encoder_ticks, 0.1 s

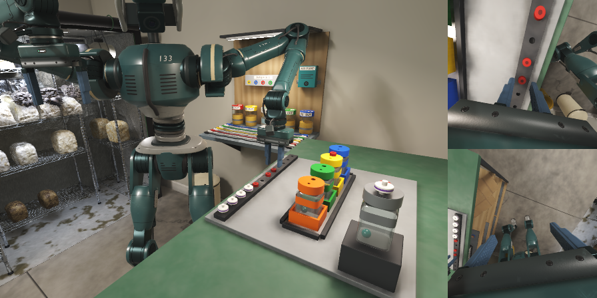R joints 114 37 -88 106 -66 100 -108, 398 -124 316, 0 0 -100, 0 -100 0, 110. L joints 38 118 -77 140 -103 50 -4, 186 415 59, 1 -1 -100, -55 -84 0, 32. Torso joints 440. Base. Camera 973 294 390, -94 -6 -34, -5 100 -3
3348,2464,1047,3250,1291,3187,816,110,2483,3392,1169,3639,878,2619,2002,32,440,0,0,2048

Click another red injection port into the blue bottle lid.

3348,2464,1047,3250,1291,3187,816,110,2470,3365,1144,3622,838,2599,2022,32,440,0,0,2048
